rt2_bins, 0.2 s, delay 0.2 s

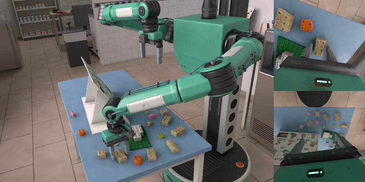R 425 -1 326, 0 0 -100, 0 100 0, 110. L 705 142 21, -1 0 -100, 100 -8 -1, 48. Base. Camera 1025 807 645, -48 -76 -43, -83 56 -6

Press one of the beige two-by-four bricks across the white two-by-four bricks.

0 128 128 128 128 128 128 0 129 128 129 127 127 128 235 128 128 128
